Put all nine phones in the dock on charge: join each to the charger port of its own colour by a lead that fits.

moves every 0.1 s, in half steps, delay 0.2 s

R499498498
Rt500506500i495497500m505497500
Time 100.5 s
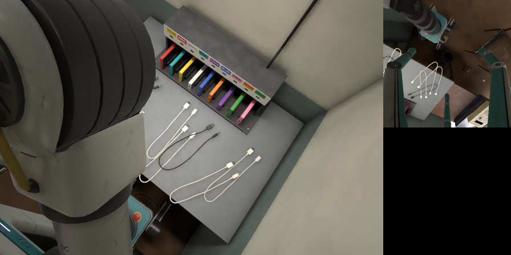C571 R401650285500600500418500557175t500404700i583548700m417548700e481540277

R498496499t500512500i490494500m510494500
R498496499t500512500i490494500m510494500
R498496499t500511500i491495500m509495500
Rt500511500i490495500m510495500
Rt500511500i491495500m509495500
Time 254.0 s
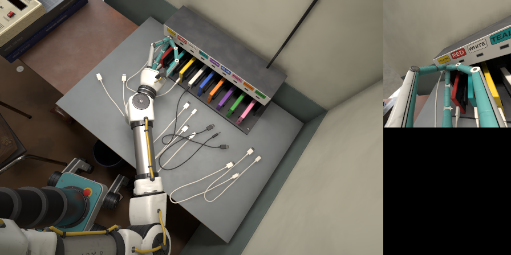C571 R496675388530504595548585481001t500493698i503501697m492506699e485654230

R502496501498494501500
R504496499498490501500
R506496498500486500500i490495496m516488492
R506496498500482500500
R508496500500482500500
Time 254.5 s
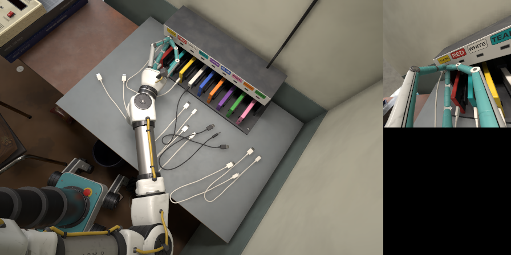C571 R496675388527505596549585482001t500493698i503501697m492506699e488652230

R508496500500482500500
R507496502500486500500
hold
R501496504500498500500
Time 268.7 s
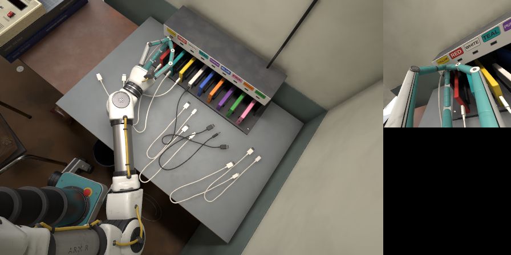C571 R494675387552501585541588474002t500492698i504501698m491506699e466666234

R495498506500520500500
R497498505
Rt500507498i493497497m511493496
R501498502
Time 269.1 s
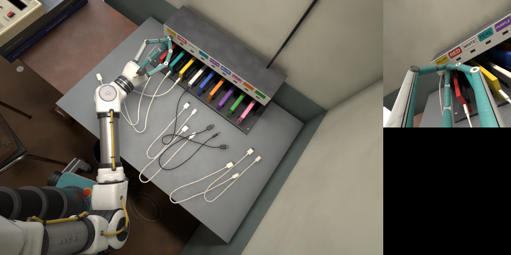C571 R494675388562501578537588470002t500492698i504501698m491506699e457670239

R499498502
hold
R494496502
R494496502
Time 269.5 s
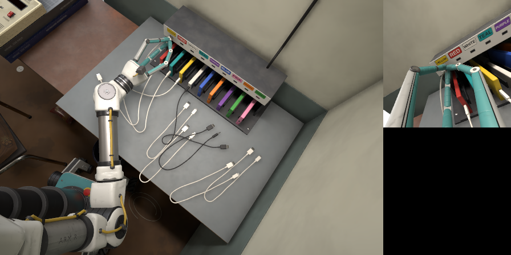C571 R495675388563501578537588469001t500492698i503501698m492507699e457670240

R492496502
R492498502
R494498502
hold
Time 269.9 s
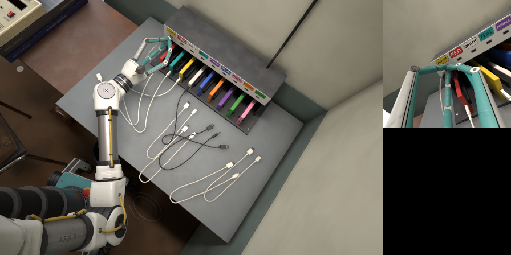C571 R494675388563501578537588469001t500492698i503501698m492507699e457670240

hold
hold
hold
hold
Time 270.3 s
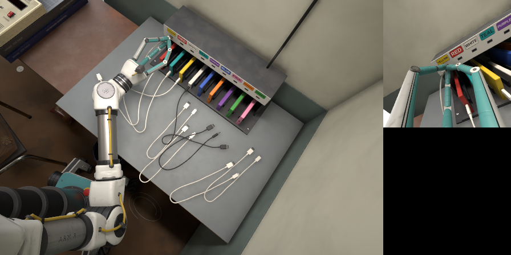C571 R494676389563501578537588469001t500492698i503501698m492507699e456670241

R498496501
R498496501500498500500
R501496502500496500500
R502496501500494500500
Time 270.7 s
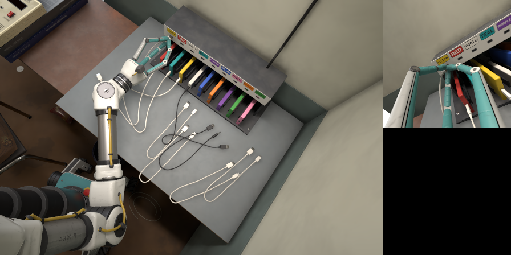C571 R494676389562501578537588469001t500492698i503501697m492507699e456670241

hold
R502496499500496500500t500509497i491496496m513491494
Rt500510497i490495496m514490494
Ri489495495m515489493
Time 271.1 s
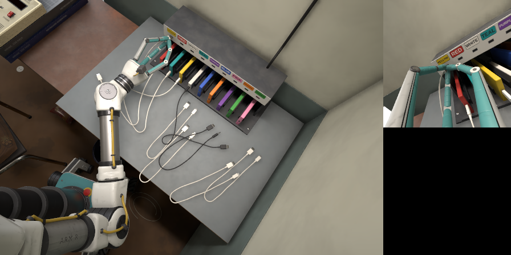C571 R494675389560501580538588470001t500493698i503501697m492507699e458670240

Rt500510496
R501498502
Ri490495496
hold
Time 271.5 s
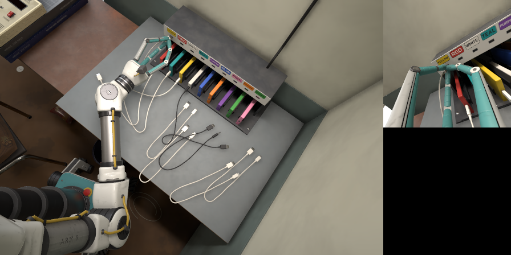C571 R494675389560501580538588471000t500493698i503501697m492507699e459669239

hold
R499496498
R496496495
R497496490499494498500
R500498487499488498500t500508498i492496497m512490495
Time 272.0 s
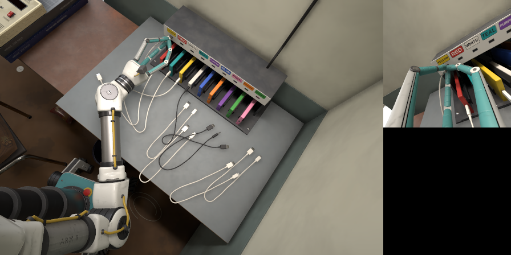C571 R494675389560501580538588471000t500493698i503501697m492507699e459669239

R506498484502478499500t500506498i494497498m510491495
R508498485502472499500
R507496488500476500500i494498498m509491496
hold
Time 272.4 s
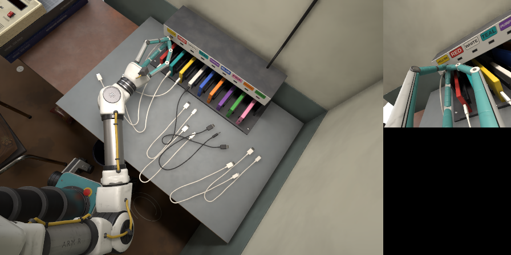C571 R494675387554501584540588473001t500492698i503501697m492507699e465667234

hold
hold
hold
hold
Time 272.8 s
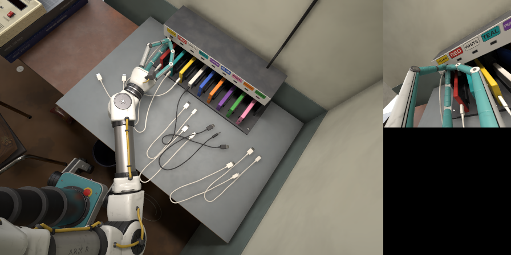C571 R495675387547501588542588477001t500492698i503501697m492507699e470664232

R498496501503500512500
R497496503504502522500
R497496505504502522500
R499496504
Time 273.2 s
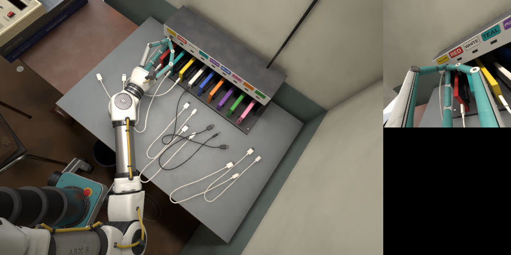C571 R495675387547502588538590478001t500492698i503501697m492507699e470664232

R501496504
R499498504
hold
R495498504
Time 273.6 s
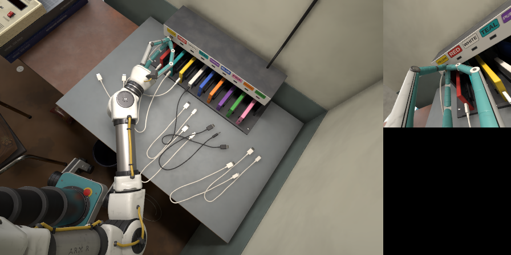C571 R495675388547504588532592479001t500492698i503501697m492507699e470664233

R496498501500498500500
R496496501500496500500
R500496500500492500500
R502496501500490500500
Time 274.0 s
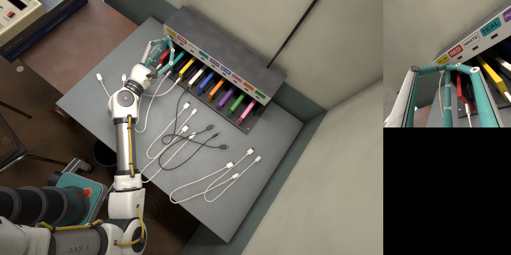C571 R495675388546504589532592479001t500492698i503501697m492507699e470664233

R504498501500488500500
R506498500500488500500t500508497i493497497m510490495
R506498500502488499500t500509497i491496496m512489494
R508496500502488499500t500510497i490495496m513489494
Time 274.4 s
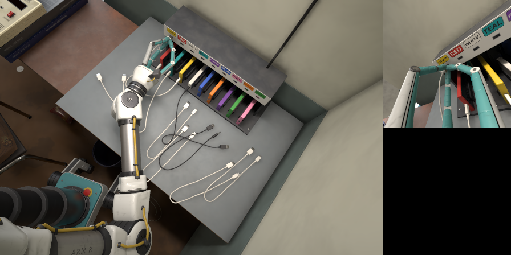C571 R495675388541504591534592481001t500493698i503501697m492507699e474662232

R506496500500488500500t500510496m514488493
R507496502500490500500i490495496
hold
hold
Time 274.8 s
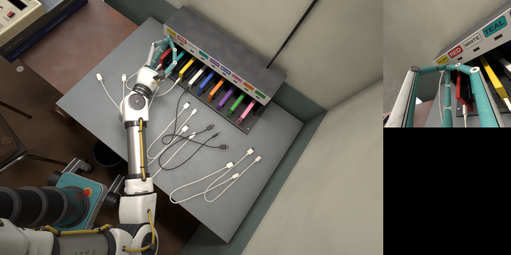C571 R496675388536504593535592483000t500493698i503500697m492507699e477660231

hold
hold
hold
R502496501500498500500
R504496501
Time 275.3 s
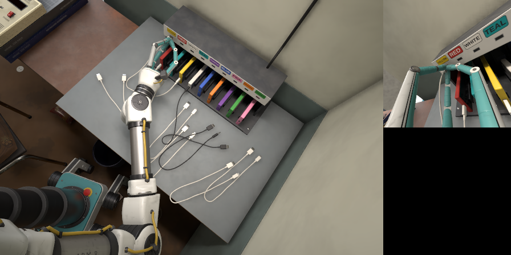C571 R496675388534504594535592484000t500493698i503500697m492507699e479658230

R506496498500496500500
R506496498500494500500
R506496498500494500500
R506496498499494498500
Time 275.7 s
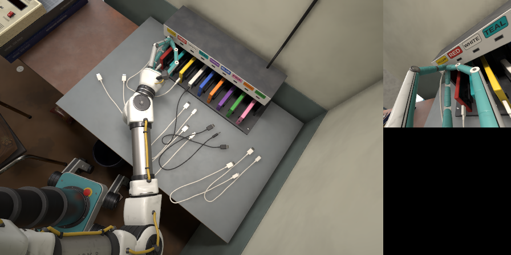C571 R496675388532504595535592484000t500493698i502500697m492507699e481657230

hold
hold
hold
hold
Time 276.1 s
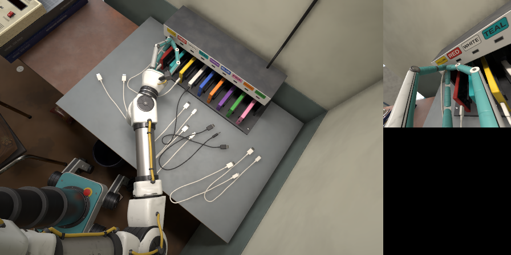C571 R497675388529504595536592485000t500493698i502500697m492507699e483656229

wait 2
R501494502
R501492502
hold
R500494500502500499500
R500498500
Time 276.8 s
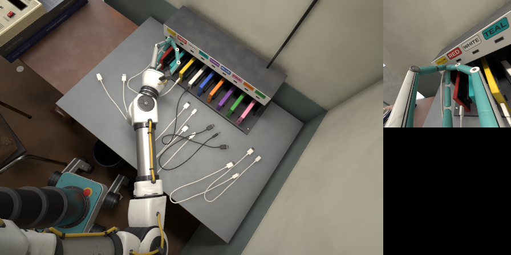C571 R497675388529504596536592485000t500493698i502500697m492507699e483655229

R500500500
R500502500
R501502502
R501502502
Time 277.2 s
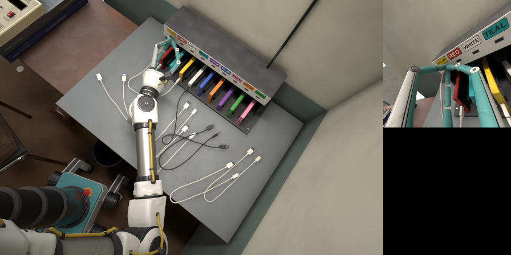C571 R497675388529504596536592486000t500493698i502500697m493506699e483656229

hold
Rm514490494
hold
R498498501
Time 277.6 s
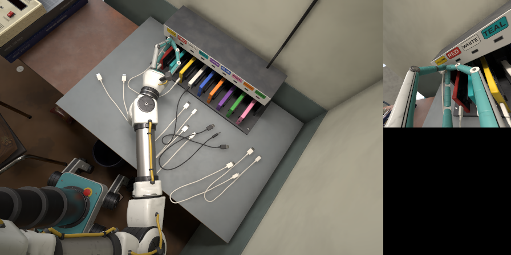C571 R497676388529503596536592486000t500493698i502500697m493506699e482656229

hold
hold
R496496501500502500500
R492496502500504500500
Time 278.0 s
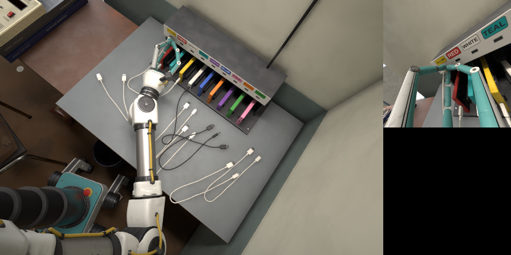C571 R497676388529503596536592486000t500493698i502500697m493507699e482656229

R488494503500508500500
R487494504500510500500
R487494504500512500500
R487494504500514500500
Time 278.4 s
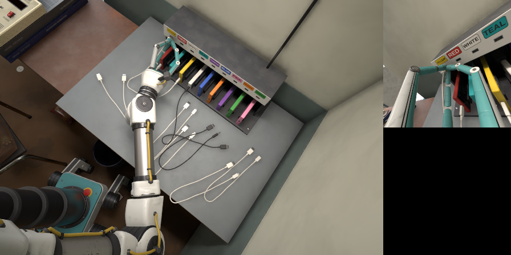C571 R496676388532504595536592485000t500493698i502500697m493507699e480658230

R486496502500514500500
R485496500500514500500
R486496496500514500500
R487498491500516500500t500508498i492496497m511490495
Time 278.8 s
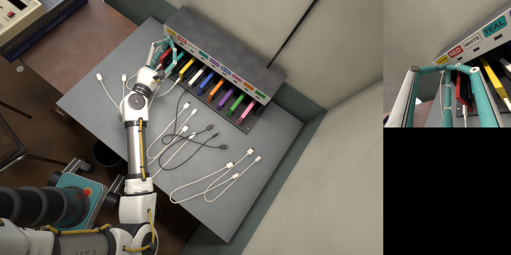C571 R495676388538504592534592482000t500493698i502500697m493507699e477660231

Rt500506499i494498498m509491496
hold
Rt500507498
hold
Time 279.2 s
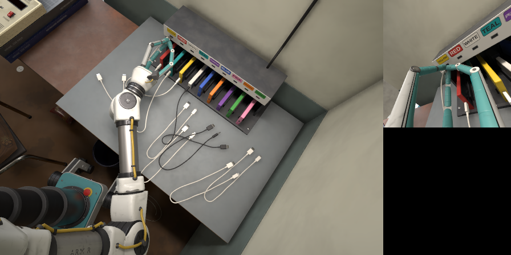C571 R494676387545504589533592480001t500492699i503500697m493507699e471664232

hold
R495496497505508511500
R493496498509516522500
R492496500511524522500
R492494502507526517500e436528529
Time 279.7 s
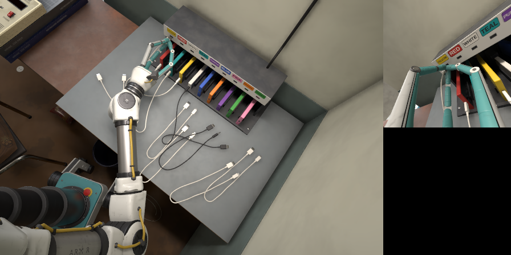C571 R494676387547504588530593480001t500492699i503500697m493507699e468665232

R495496504505522509500e452520527
R499496504
hold
R501498502500502500500
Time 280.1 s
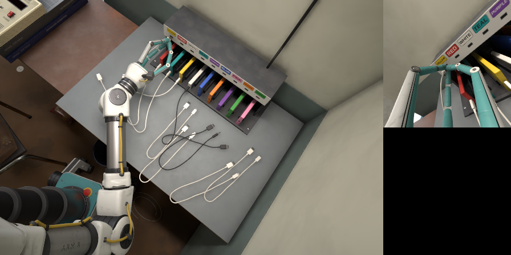C571 R494675387557505582519596481001t500492699i503500697m493507699e459669237

R499498502
hold
R495496504
hold
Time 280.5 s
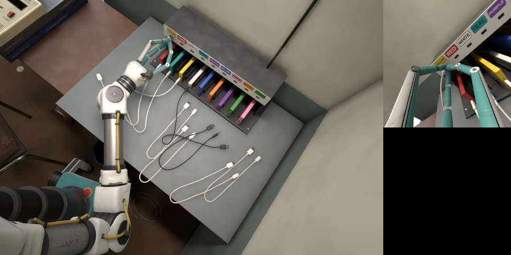C571 R495675388558505581518596481001t500492699i503500697m493507699e459669237

R494498502500498500500
R494498502500496500500
hold
hold
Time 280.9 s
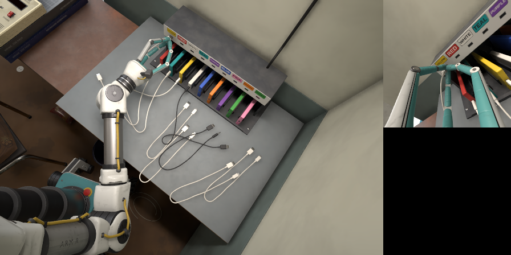C571 R494675388558505581518596481001t500492699i503500697m493507699e459669238

hold
hold
hold
R501498498499494498500
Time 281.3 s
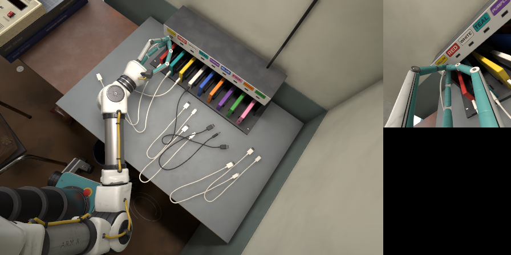C571 R494675388557505582518596481001t500492699i503500697m493507699e460669238

R503496497499488498500
R505496496499484496500
R507496496499482498500
R507498496499480498500
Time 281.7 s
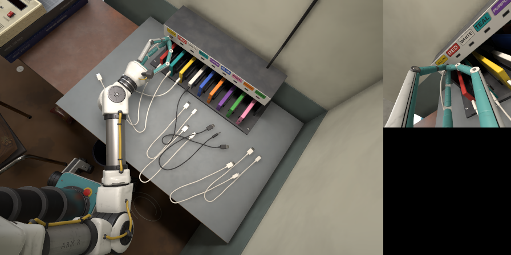C571 R494675388555505583519596481001t500492699i503500697m493507699e462668237

R508498498499480498500
R508498498499482498500t500508497i492497497m510491495
R508496498499484498500t500510496i491496496m512490494
R508496500499486498500t500511496i489495496m514489494
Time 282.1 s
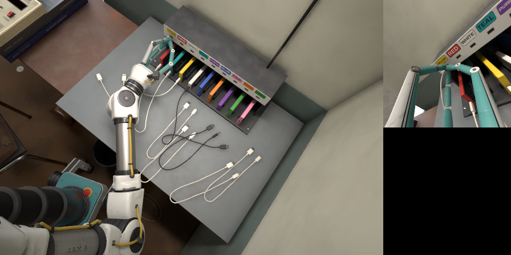C571 R495675388546505589522596483001t500492699i503500697m493507699e470664233

R506498500499488498500t500511496i489495495m514488493
hold
hold
R499496502500498500500
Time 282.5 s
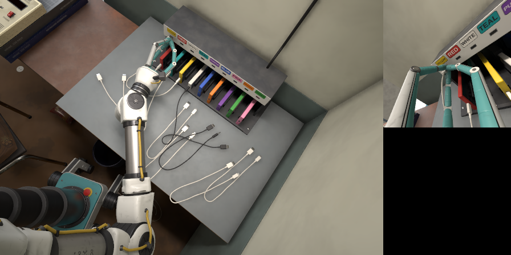C571 R496675388539505592525596485000t500493698i502500697m494508699e476661231

hold
hold
hold
R498498499
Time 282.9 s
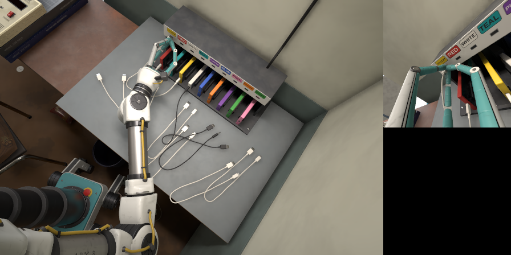C571 R496675388537505593525596485000t500493698i502500697m494508699e477660230

R494498495
R494498493
R493498490499500498500t500507498i494498498m509491496
hold
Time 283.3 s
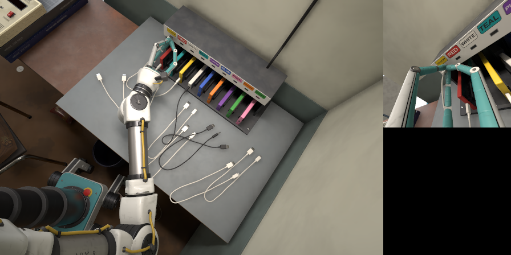C571 R496675388537505593525596485000t500493698i502500697m494507699e477660230

hold
hold
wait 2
R500496500500498500500
R502496499500496500500
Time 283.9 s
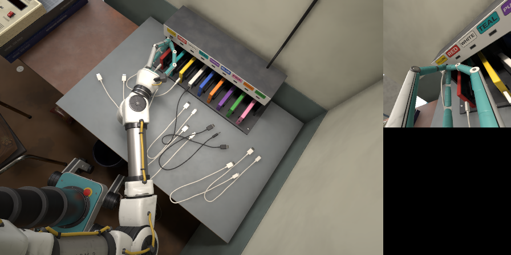C571 R495676387537505593526595485001t500493699i503500697m493508699e477659229

R502496501
R502496501500496500500
R503496503500496500500
R503496503
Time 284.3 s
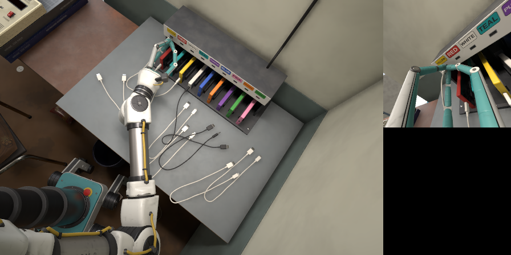C571 R496675387535505593526595485001t500493699i503500697m493508699e479658229

R501496504
R501496504t500508497i493497497m510490495
Rt500509496i491496496m512489494
Rt500511496i490495496m514488494
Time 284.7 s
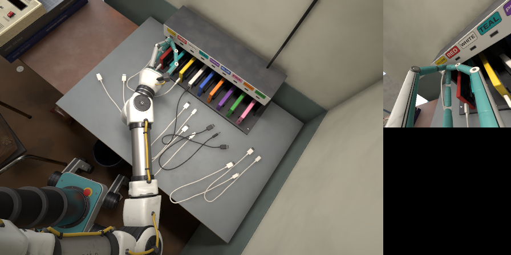C571 R496675387534505594526596485000t500493699i502500697m493508699e480658229

Ri489495495m514488493
hold
hold
R498498499
R493498496500504500500
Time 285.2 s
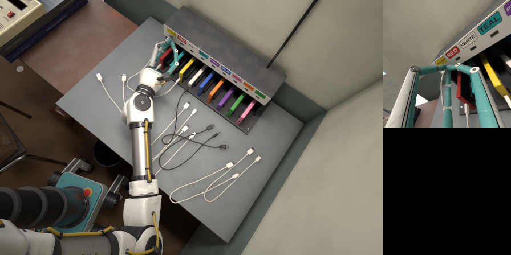C571 R496675388534505594526596485000t500493698i502500697m494507699e480658229

R488498495501514502500
R482498497502526501500t500509497i492497497m511489495
R479496500503534503500t500507498i494498498m509491496
R482496501503536503500
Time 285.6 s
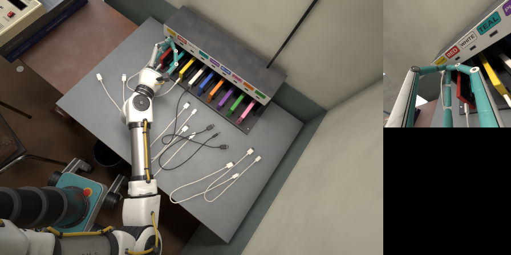C571 R496675387537505593525596485000t500493698i502500697m494507699e476660230

R488496503501528502500
R495496504
R499498502
R499498502
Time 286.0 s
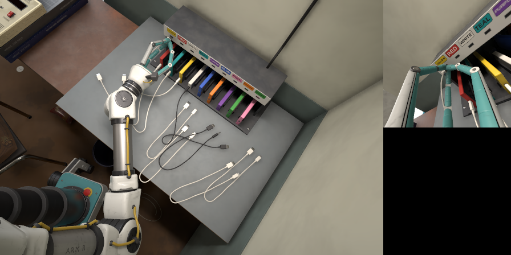C571 R495675387552505585521596482000t500492699i502500697m494508699e464667235

R499498502
R495498504
R493498504
R493498504
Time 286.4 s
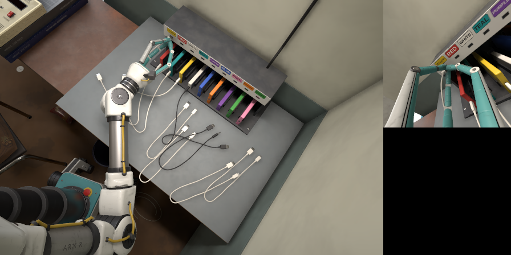C571 R495675388554505584520596481000t500492699i502500697m494508699e463668236

hold
R495498504
R497496503
R499496504
